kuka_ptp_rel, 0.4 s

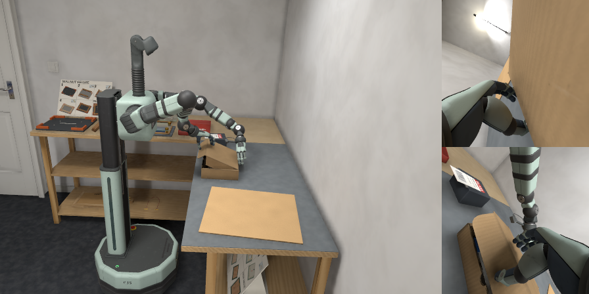R joints 119 16 63 135 54 45 -6, 420 5 134, 24 12 -96, 85 46 27, 61, tips 12 2 104, 17 76 106, 4 76 105, -11 75 102. L joints 93 5 32 45 -25 -41 -84, 626 -10 44, 20 -23 -95, 7 97 -22, 50, tips 12 -8 104, 20 -71 105, 5 -70 105, -9 -34 56. Torso joints 741. Base. Camera 470 -1703 831, 2 92 -38, 100 0 5

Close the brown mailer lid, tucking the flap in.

R: PTP_REL {A1 -4.02, A2 2.70, A3 -1.89, A4 -4.64, A5 -7.00, A6 0.89, A7 -10.92}
R: GRIP(49.8)
R: SET_thumb({thumb_x 0.5, thumb_y 1.9, thumb_z 0.3})
L: PTP_REL {A1 0.56, A2 0.33, A3 -0.49, A4 1.52, A5 -0.24, A6 0.92, A7 -0.10}
L: GRIP(49.9)
